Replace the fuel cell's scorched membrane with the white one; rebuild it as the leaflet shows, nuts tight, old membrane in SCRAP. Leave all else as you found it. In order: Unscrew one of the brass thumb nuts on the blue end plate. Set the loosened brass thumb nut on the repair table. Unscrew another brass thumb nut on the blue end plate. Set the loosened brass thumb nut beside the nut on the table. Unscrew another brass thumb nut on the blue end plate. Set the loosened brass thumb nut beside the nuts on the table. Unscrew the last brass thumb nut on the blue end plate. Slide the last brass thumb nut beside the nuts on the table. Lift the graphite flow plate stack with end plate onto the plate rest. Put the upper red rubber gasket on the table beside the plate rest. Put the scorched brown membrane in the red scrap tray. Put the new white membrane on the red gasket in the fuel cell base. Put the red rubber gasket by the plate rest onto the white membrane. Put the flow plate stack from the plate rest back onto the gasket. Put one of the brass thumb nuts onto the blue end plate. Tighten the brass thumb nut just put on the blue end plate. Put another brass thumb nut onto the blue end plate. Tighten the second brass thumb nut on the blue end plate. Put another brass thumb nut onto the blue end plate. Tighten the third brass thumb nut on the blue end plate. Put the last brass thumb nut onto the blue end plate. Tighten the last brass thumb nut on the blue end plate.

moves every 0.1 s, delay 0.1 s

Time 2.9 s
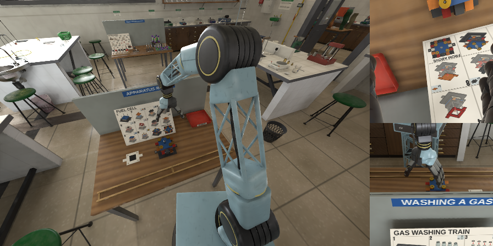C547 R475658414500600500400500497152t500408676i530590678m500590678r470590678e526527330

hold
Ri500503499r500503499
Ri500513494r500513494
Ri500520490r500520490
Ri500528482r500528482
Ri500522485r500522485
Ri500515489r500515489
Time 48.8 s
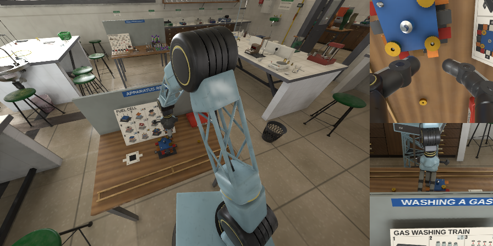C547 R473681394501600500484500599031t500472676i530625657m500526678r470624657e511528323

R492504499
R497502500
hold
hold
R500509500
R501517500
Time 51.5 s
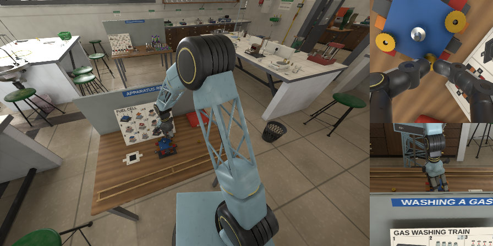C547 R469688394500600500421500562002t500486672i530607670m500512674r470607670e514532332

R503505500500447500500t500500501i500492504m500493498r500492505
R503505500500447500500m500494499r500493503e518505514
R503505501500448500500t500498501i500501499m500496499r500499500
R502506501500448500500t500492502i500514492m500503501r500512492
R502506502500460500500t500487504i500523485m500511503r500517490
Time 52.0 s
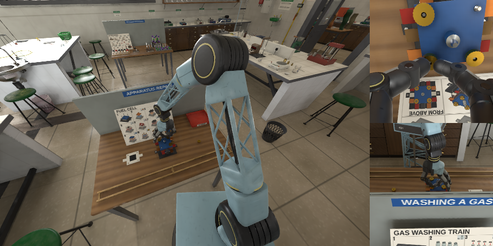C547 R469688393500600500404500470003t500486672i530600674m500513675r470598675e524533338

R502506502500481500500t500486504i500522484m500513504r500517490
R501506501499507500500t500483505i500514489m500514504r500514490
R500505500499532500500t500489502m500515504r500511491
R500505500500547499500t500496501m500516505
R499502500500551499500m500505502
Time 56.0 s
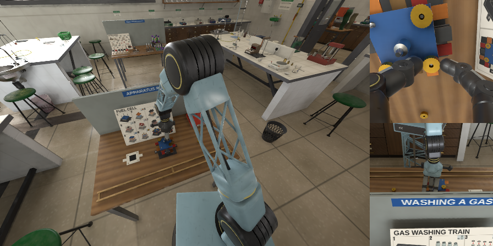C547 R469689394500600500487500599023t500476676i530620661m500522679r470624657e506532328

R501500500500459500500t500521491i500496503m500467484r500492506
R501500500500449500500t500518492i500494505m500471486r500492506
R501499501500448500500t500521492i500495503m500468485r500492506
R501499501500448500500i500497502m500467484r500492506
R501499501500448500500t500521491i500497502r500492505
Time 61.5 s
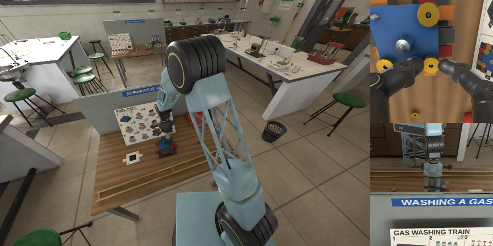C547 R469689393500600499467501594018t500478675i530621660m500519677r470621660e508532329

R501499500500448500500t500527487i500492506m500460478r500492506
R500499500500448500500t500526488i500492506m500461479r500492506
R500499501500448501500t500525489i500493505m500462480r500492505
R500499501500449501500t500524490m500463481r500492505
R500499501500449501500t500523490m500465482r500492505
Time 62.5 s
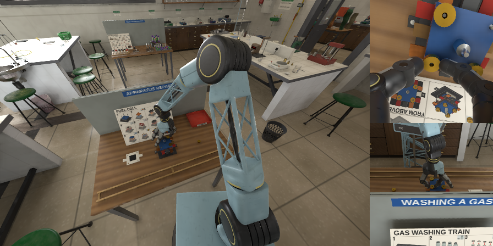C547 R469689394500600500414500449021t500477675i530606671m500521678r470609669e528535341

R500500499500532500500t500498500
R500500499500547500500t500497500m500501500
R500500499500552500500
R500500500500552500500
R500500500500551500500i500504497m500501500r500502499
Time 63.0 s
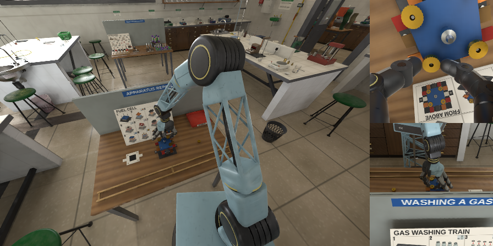C547 R469689394500600500401500513025t500474675i530606671m500523677r470610668e522533337

R500500500500551500500t500499500i500511492m500502500r500508494
R500499500500551500500t500498501i500509493m500502501r500510492
R500499500500551500500t500500501i500518486m500500501r500512490
R500500499500551500500t500503501m500497501
R500500499500547500500m500496500
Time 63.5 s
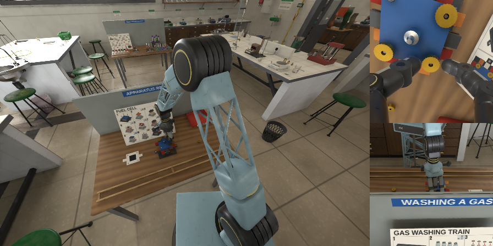C547 R469689394500600500454500589028t500473676i530616665m500525678r470622659e511532331

R500500500500529500500t500505500m500495500
R500499500500506500500t500509497i500500499m500486495r500498502
R501500500500479499500t500521491i500496504m500468485r500494505
R501500500500458499500t500526487i500492506m500460478r500493506
R501499500500449500500t500523490i500492506m500465482r500493506
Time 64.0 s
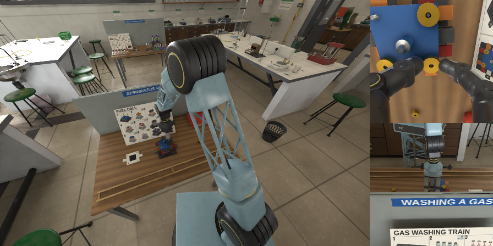C547 R469689393500600500467500594019t500477675i530622659m500520677r470621660e508532328

R501499501500448501500i500492506m500466483r500492506
R501499501500448500500i500492506r500492506
R501499501500448500500i500492505r500492506e518501511
R501499502500448500500i500492505r500492505
R501499502500449500500t500521491i500492505m500468485
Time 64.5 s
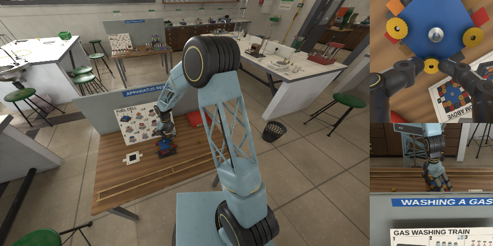C547 R470689393500600500404501527018t500478675i530609668m500519677r470611668e518533335

R500499502500449501500t500510496i500499501m500484494r500499501
R500499502500448501500t500499500i500505497m500499500r500506497
R500499502500460500500m500501500
R500500501500481500500t500499500i500504497
R500500499500507500500m500500499
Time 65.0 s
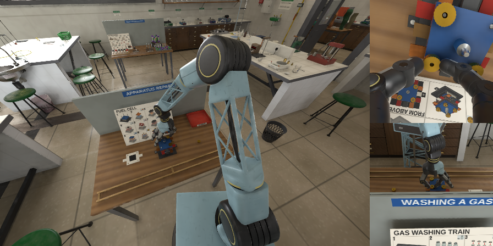C547 R469689394500600500415500447022t500477675i530610668m500522678r470611668e528535341

R500500499500532500500t500498500m500500499
R500500500500547500500t500497500m500501499
R500500500500552500500t500497500m500501500
R500499500500552500500t500498500m500501500
R500499500500551500500t500499500i500501500r500501500
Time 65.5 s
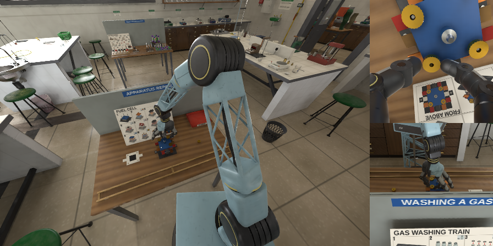C547 R470689394500600500401500513026t500474675i530610667m500523677r470612667e522533337

R500500500500551500500i500507495m500502500r500507495
R500500499500551500500t500499501i500510493m500502501r500509493
R500500499500551500500t500500501i500512490m500500501r500511491
R500500500500551500500t500503501i500509493m500497501
R500500500500547500500t500504500m500496500
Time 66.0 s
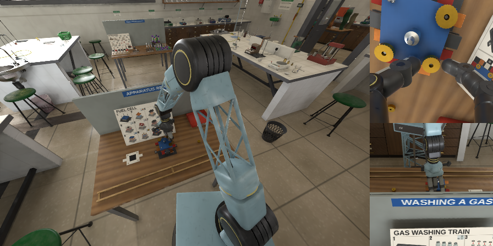C547 R470689394500600500454500589029t500473676i530621660m500525678r470621661e511532331

R500499500500529500500t500505500m500495500
R500499500500510499500t500508497i500498502m500488495r500499500
Rt500519492i500495504m500471487r500496504
R501500500500500500500t500527487i500491507m500460478r500492506
Rt500525489i500492507m500464481r500492506
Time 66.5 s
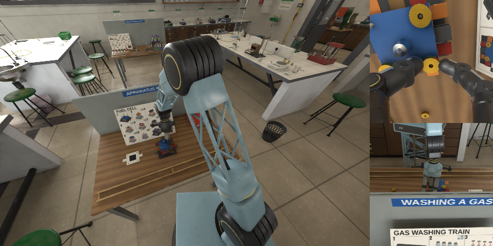C547 R469689393500600500488501599020t500477675i530622660m500520677r470622659e506532327

R501499500i500492506m500463481r500492506
R501499500500496500500i500492506r500492506
R501499500500478500500i500492506r500492505
R501499500500459500500i500492505r500492505
R501499500500449500500i500493504r500492505
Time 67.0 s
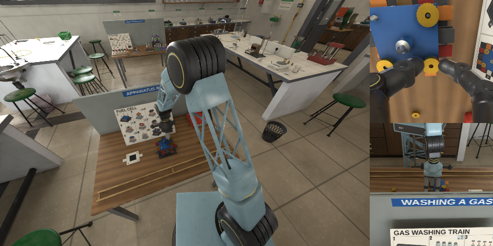C547 R469689393500600500468500595019t500478675i530610669m500520677r470609669e508532329

R501499500500448500500i500497502r500492505
R501499501500448500500i500495502m500464482r500492505
R501499501500447500500
R501499501500447500500i500497502r500496502
R500499501500448501500t500522491i500496502m500465483
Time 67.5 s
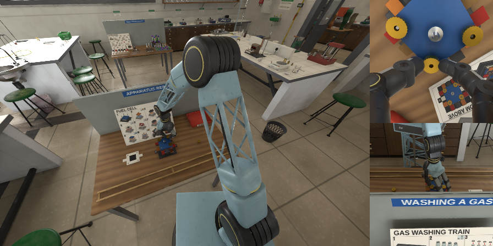C547 R469689393501600500404501527019t500478675i530601673m500520677r470599675e518533335

R500499501500448501500t500511496i500498501m500482493r500500499e519504512
R500499501500448500500t500499500i500500499m500499500r500502499
R500499501500460500500m500501500
R500500501500480500500
R500500501500507500500t500499500i500501500
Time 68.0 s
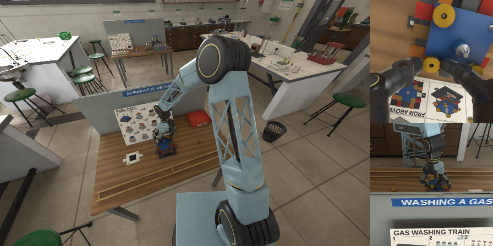C547 R470689393500600500415500447023t500476675i530601673m500523678r470599674e528535341

R499500500500532500500m500500499
R500500500500547500500t500497500m500501499
R500500499500551500500
R500500499500551500500i500506496m500502500r500507496
R500500500500551500500i500514491m500502501r500516490
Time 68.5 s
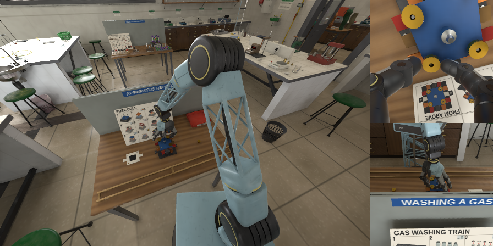C547 R469689394500600499401500512027t500474675i530602673m500524677r470600674e522533337

R500500500500552500500t500499500i500516489r500516490
R500499500500551500500i500515489r500515489
R500499499500551500500t500501500i500512490m500499500r500513490
R500500499500551500500t500504500m500496500
R500500500500547500500
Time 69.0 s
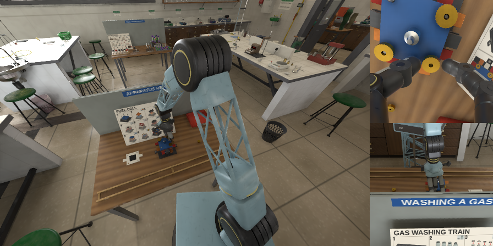C547 R469689394500600500454500589029t500473675i530622659m500525678r470621660e511532331

R500500500500529499500i500502499m500496500
R500500500500506499500m500496499
R501500500500479500500t500513496i500496504m500479492r500497502
R501500500500458500500t500525489i500493506m500463480r500494505
R501499500500449500500t500529486i500492507m500457475r500493506
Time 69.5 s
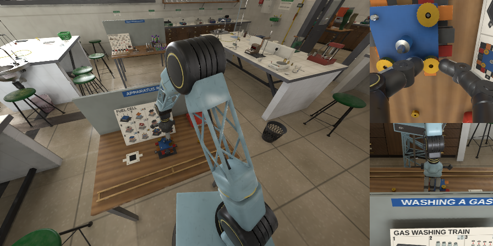C547 R470689394500600500467500594019t500477675i530623658m500520677r470623659e507532328

R501499500500448500500t500525488i500492506m500462479r500492506
R501499500500448500500t500524489i500492506m500463481r500492506
R501499501500449500500t500523490i500492506m500465482r500492506
R500499501500449501500i500492505r500492505
R500499501500449501500t500522491i500492505m500467484r500492505
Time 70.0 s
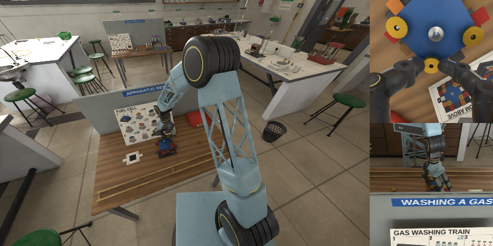C547 R470689393501600500404501527017t500478675i530612667m500519677r470612667e518533335

R500499501500448500500t500511496i500499501m500483494r500499501
R500499501500448500500t500499500i500506496m500499500r500505497
R500499501500460500500i500506496m500501500r500506496
hold
R500500500500508500500t500499500i500505496m500499499
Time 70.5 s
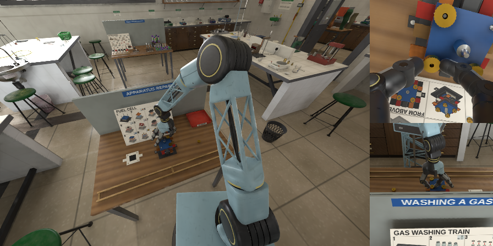C547 R469689393500600500416500446022t500477675i530609669m500522678r470612667e528535342

R500500500500532500500t500499500i500505496m500500499
R500500500500547500500t500497500m500501499
R500500500500552500500
R500500500500552500500
R500500499500551500500
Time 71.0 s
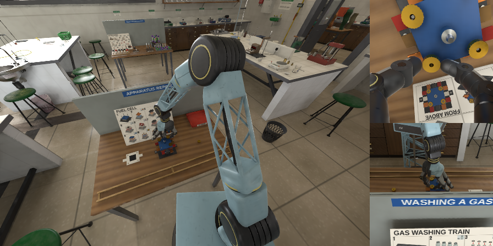C547 R470689394500600500400500503025t500475675i530609670m500523677r470613666e522534338

R500500499500551500500i500509494m500501501r500504497e477497485
R500499500500551500500t500499500i500508494m500502501r500508494
R500499500500551500500t500500501i500515488m500501501r500511491
R500500500500551500500t500503501m500497501r500509493
R500500499500547500500
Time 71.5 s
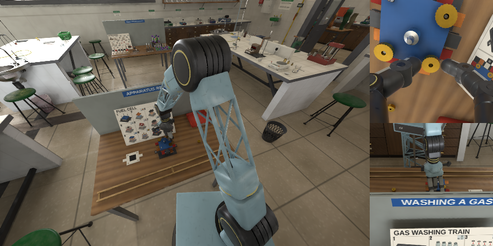C547 R470689394500600500454500589027t500473675i530617664m500524678r470621660e511532330

R500500500500529500500t500504500m500496500
R500500500500506500500t500508498i500502498m500488496r500498502
R501500500500479500500t500517493i500498502m500474488r500495504
R501500500500458500500t500522490i500493505m500467483r500492507
R501499500500449500500t500520491i500491507m500471486r500492506
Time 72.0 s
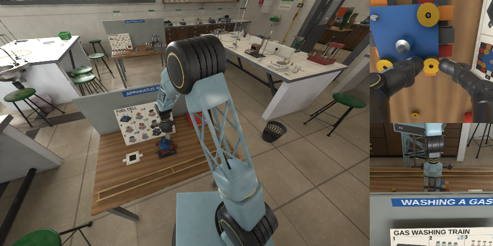C547 R470689393500600500467500594019t500478675i530621661m500520677r470621660e508532328

R501499500501448500500t500520492i500492506m500470486r500492506
R500499500501448500500t500521491i500492505m500468485r500492506
R500498501500449500500i500492505r500492505
R500499501500449500500i500492505r500492505
R500499501500449500500t500520492i500492504m500470486r500493505
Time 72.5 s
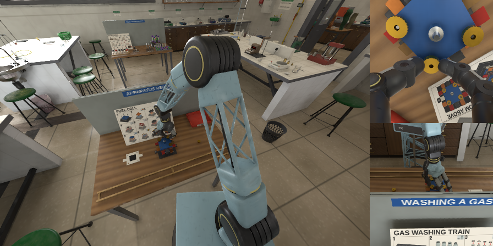C547 R469690393500600500406500535018t500478675i530609669m500519677r470611668e518533335

R500499501500449500500t500510497i500498501m500485495r500500501
R500499501500449500500t500499500i500504497m500499500r500505497
R500499501500461500500m500501500
R500499500500482500500t500499500r500505496
R500500499499507500500i500502499m500500499r500505496
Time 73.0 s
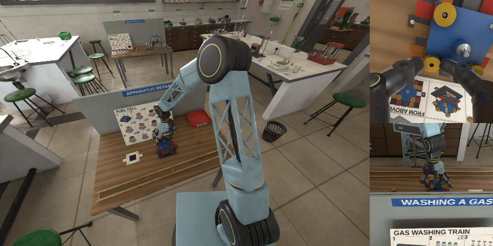C547 R469689394500600500414500449021t500477675i530607670m500521678r470608670e528535342

R500500499500532500500t500498499m500500499
R500500500500547500500t500497499m500502499r500505497
R500500500500552500500t500497500
R500500500500552500500t500497500r500505496
R500500500500551500500t500499500i500504497m500501500r500504497
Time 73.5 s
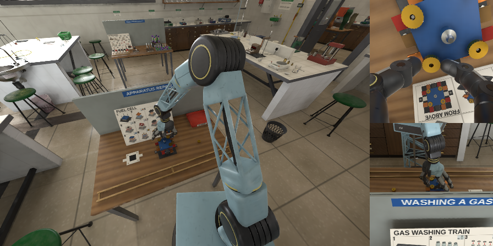C547 R469689394500600500401500513026t500474675i530609669m500523677r470612668e522534338

R500499499500551500500t500499501i500510493m500502501r500508494
R501499500500551500500i500512491r500509493
R500500500500551500500i500513490m500501501r500509492e477499485
R500500500500551500500t500504501m500497501r500506494
R500500499500548500500t500505500m500496500
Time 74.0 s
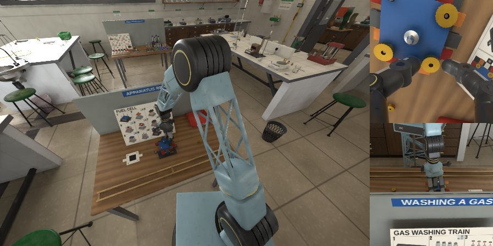C547 R469689394500600500445500584029t500472676i530620660m500525678r470621661e511532331

R500499500500530500500t500505500i500501499m500495500
R500500500t500504498i500499501m500494498r500504496
Rt500514494i500494505m500478491r500502498
Rt500525489i500493506m500465482r500499501
R500499500500496500500i500493506m500465482r500495504
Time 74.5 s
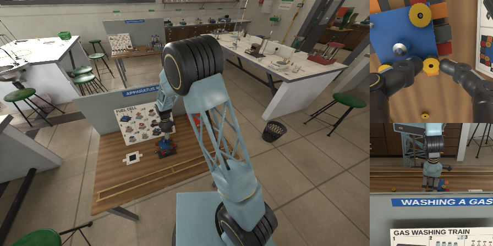C547 R470689394500600500488500599021t500476676i530623658m500521677r470619662e506532327

R500499500500479500500t500520492i500492506m500471487r500494505
R500499500500459500500t500515495i500492506m500477491r500493505
R500499500500450500500t500513495i500492506m500480492r500494504
R500499500500448500500t500511496i500492505m500483494
R500499500500448500500i500492505m500484494
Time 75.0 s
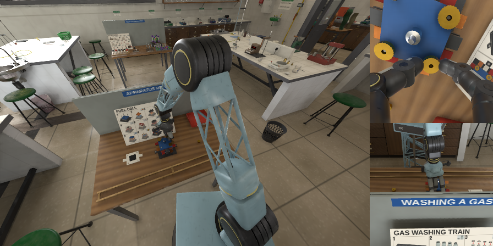C547 R469689393500600500434500575020t500477675i530611668m500520677r470607671e511532331

R501499500500448500500t500510497i500493504m500485495r500502498
R501499500500449500500i500493504m500486495
R500499500500449500500t500509497r500505497
R500500501500449500500t500504499i500499500m500493498r500503498
R500500501500449500500t500500499i500504498m500499500r500501499
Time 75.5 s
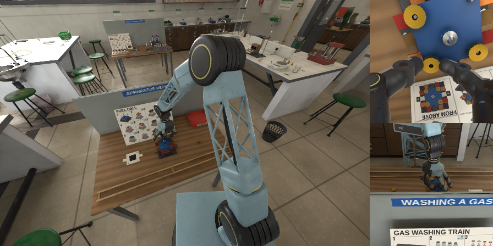C547 R469689393500600500401500489021t500477676i530601674m500521678r470604673e522533337

R500499500500460500500t500499500m500501500
R501500500500481500500r500498502
R501500500499508500500t500499500m500500499r500497502
R500500500499533500500t500498500i500502498m500502500r500501500
R500500500500547500500t500497500m500502500r500503498
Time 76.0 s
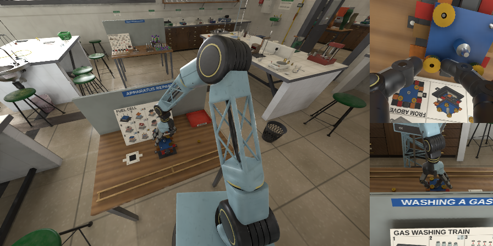C547 R470689394500600499410500457025t500475675i530605672m500523678r470602674e528535341

R500500499500551500500t500498500m500502500
R500499499500552500500i500509495r500512492
R500500500500552500500t500499500i500512492r500510493
R500500500500551500500i500513490m500501500r500515489
R500500500500551500500t500499500i500505495r500509493
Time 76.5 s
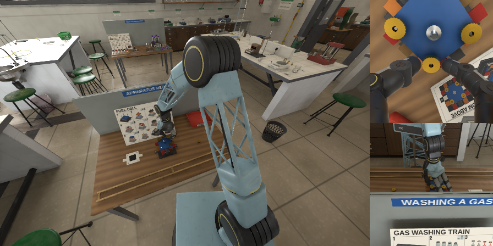C547 R469689394500600499413500549029t500473676i530616665m500525678r470610669e518533335

R500499500500551500500t500502500i500509492m500498500r500513489
R500500499500551500500t500504500m500496500
R500500500500547499500
R500500500500529499500t500504500m500496500
R500499500500506500500t500502499m500497499
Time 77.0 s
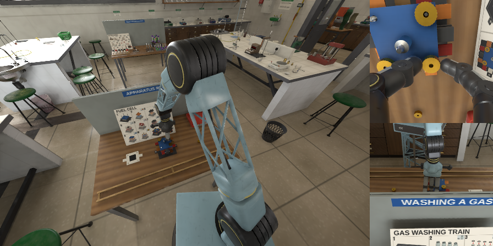C547 R469689394500600500484500599024t500475676i530620661m500522678r470624657e508532328

R501500500500479500500t500505498i500501499m500492497r500495504
R501500500500459500500t500508497i500497502m500487495r500493506e513499508
R500500500500449500500i500494505r500493506
R500499500500448500500t500509498i500493505m500487496r500492506
R500499500500449500500i500495503r500492506
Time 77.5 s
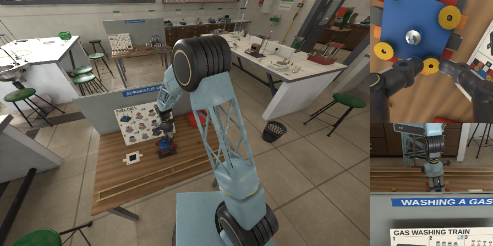C547 R470689394500600500433501575020t500477675i530613667m500520677r470618663e511532331

R500499500500449500500i500496503r500492506
R501500500500449501500t500508497i500494504r500492505
R501500500500449501500i500493504m500488496r500492505
R500500500500449500500t500504499i500498501m500494498r500499501
R500500500500449500500t500499500i500504497m500499500r500505497
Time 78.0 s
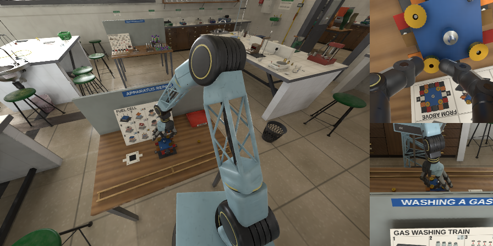C547 R469689393500600500401500488019t500478675i530604672m500520678r470606671e522533337

R500500501500461500500m500501500
R501500500500481500500t500499500
R500500500500507500500t500499500
R500500500500533500500t500498500m500501499
R500500500500548500500t500497500m500503500
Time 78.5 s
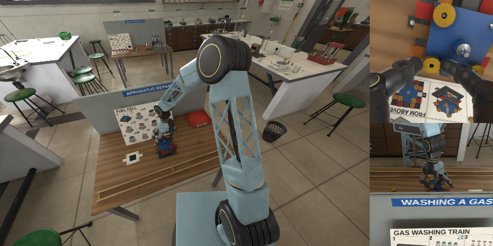C547 R470689394500600500410500457023t500476676i530610669m500522678r470612667e528535341

R499500499500552500500
R500499500500551500500t500498500i500506496r500505496
R500499500500551500500t500498500i500510493r500509493
R500500500500551500500i500511491m500501500r500510492
R500500499500551500500i500509493r500508494
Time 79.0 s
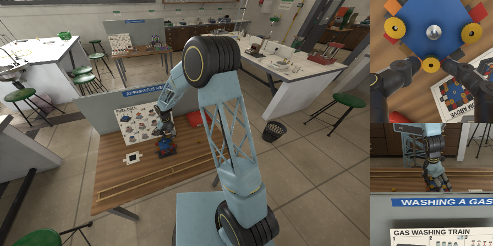C547 R469689394500600500413500549029t500472676i530617664m500525678r470617663e518533335

R500500500500551500500t500502500i500506495m500499500r500506495
R500500500500551500500t500505500m500496500
R500500500500547500500
R500499499500529500500t500505500m500496500
R500499500500506500500t500502499r500501499
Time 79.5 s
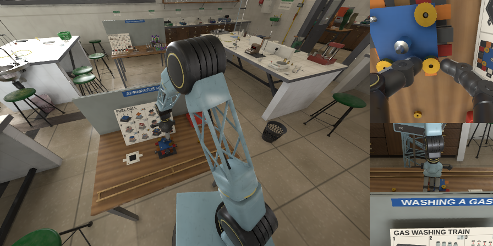C547 R470689394500600500484500599023t500476676i530624657m500522678r470623658e508532328

R501500500500479500500t500504498i500498502m500493497r500499501
R501500500500459500500t500507497i500493506m500487495r500495504
R501500500500450500500t500508497i500492507m500487495r500491507
R500499500500448500500t500509498i500492507r500491507
R500500500500448500500i500492506m500488496r500492506
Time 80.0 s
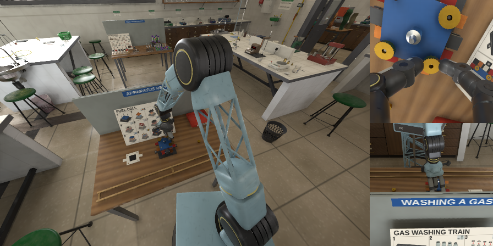C547 R469689394500600500434500575019t500477675i530619662m500520677r470617664e512532331

R500500500500449500500i500492506r500492505e517502511
R501500500500449500500t500508497i500493505r500492505
R500500500500449500500i500494504r500493504
R500500501500449500500t500503499i500499501m500494499r500500501
R500500500500449501500t500499500i500504497m500499500r500505497
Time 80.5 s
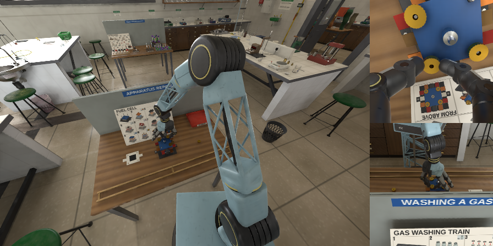C547 R469689393501600500401501488019t500478675i530608670m500520677r470605671e522533338

R500499500500461501500m500501500r500505497
R501499500500482500500t500499500
R500500500500506500500t500499500m500501499
R499501500500528500500t500498500m500501499
R500500500500541500500t500497500m500503500
